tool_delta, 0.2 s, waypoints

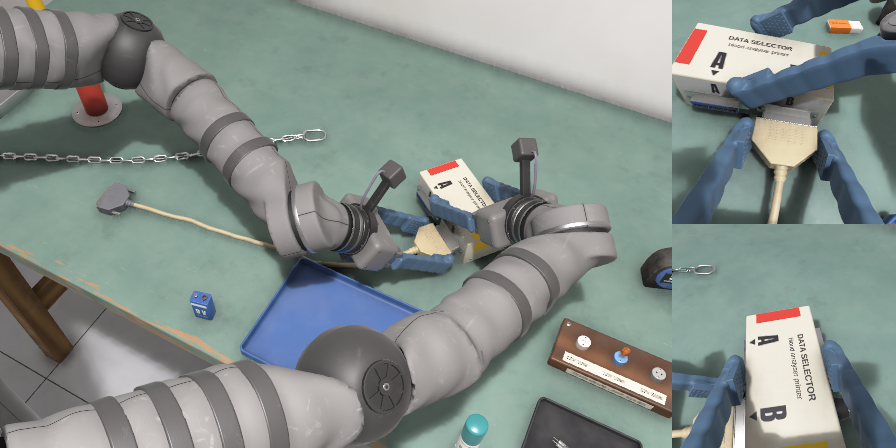R 193 739 610, -30 60 74, 92 -1 39, 74. L 137 770 547, 71 63 31, 40 0 -92, 58. Camera 797, 0 80 60, 100 0 0

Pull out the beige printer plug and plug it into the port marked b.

R498495502501500502481 L505499506500500500482
